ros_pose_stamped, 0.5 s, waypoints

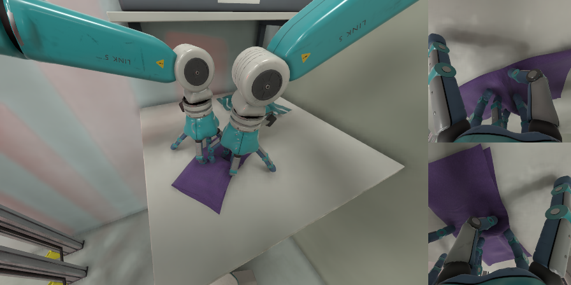R 386 -80 14, 4 8 -100, -96 29 -1, 20, tips 0 -14 123, 96 0 109, 0 19 123, -50 0 123. L 434 -16 13, -2 -9 -100, 96 -29 1, 42, tips 0 28 123, 96 0 109, 0 -27 123, -46 0 124. Base. Head -6 42. Camera 159 -9 297, 74 -8 -67, -10 -99 0
right_pose: {position: {x: 0.3860, y: -0.0803, z: 0.0136}, orientation: {x: -0.595, y: 0.803, z: 0.022, w: 0.039}}
right_gripper: {position: 0.0202}
right_thumb: {thumb_x: 0.0000, thumb_y: -0.0143, thumb_z: 0.1234}
right_index: {index_x: 0.0959, index_y: 0.0000, index_z: 0.1086}
right_middle: {middle_x: 0.0000, middle_y: 0.0193, middle_z: 0.1226}
right_ring: {ring_x: -0.0503, ring_y: 0.0000, ring_z: 0.1234}
left_pose: {position: {x: 0.4336, y: -0.0164, z: 0.0132}, orientation: {x: 0.801, y: 0.597, z: -0.035, w: 0.031}}
left_gripper: {position: 0.0417}
left_thumb: {thumb_x: 0.0000, thumb_y: 0.0277, thumb_z: 0.1231}
left_index: {index_x: 0.0958, index_y: 0.0000, index_z: 0.1089}
left_middle: {middle_x: 0.0000, middle_y: -0.0273, middle_z: 0.1227}
left_ring: {ring_x: -0.0464, ring_y: 0.0000, ring_z: 0.1236}
base: {forward: 0.0000, left: 0.0000, turn_left: 0.000}
head: {pan: -0.104, tilt: 0.734}

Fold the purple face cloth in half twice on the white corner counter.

right_pose: {position: {x: 0.3855, y: -0.0814, z: 0.0099}, orientation: {x: -0.595, y: 0.803, z: 0.023, w: 0.037}}
right_gripper: {position: 0.0000}
right_thumb: {thumb_x: 0.0000, thumb_y: 0.0007, thumb_z: 0.1184}
right_index: {index_x: 0.0962, index_y: 0.0000, index_z: 0.1083}
right_middle: {middle_x: 0.0000, middle_y: 0.0013, middle_z: 0.1185}
right_ring: {ring_x: -0.0508, ring_y: 0.0000, ring_z: 0.1235}
left_pose: {position: {x: 0.4337, y: -0.0162, z: 0.0104}, orientation: {x: 0.801, y: 0.596, z: -0.035, w: 0.032}}
left_gripper: {position: 0.0424}
left_index: {index_x: 0.0959, index_y: 0.0000, index_z: 0.1086}
left_middle: {middle_x: 0.0000, middle_y: -0.0281, middle_z: 0.1227}
left_ring: {ring_x: -0.0461, ring_y: 0.0000, ring_z: 0.1236}
